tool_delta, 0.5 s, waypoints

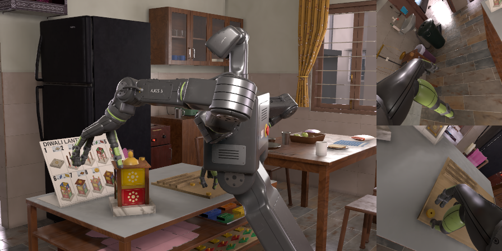R 101 521 1938, 0 100 0, -75 0 66, 37, tips 15 21 125, 24 73 126, 6 73 125, -10 40 66, -21 40 59. L -237 248 1151, -1 100 0, 95 1 -31, 96, tips 15 12 123, 21 -106 124, 4 -106 125, -13 -107 122, -28 -104 102. Base. Camera 574, 0 12 99, 100 -1 0

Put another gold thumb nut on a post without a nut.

R501502530500500500501t500500500m500500500r500500500l500500500 L500500500 B500500500
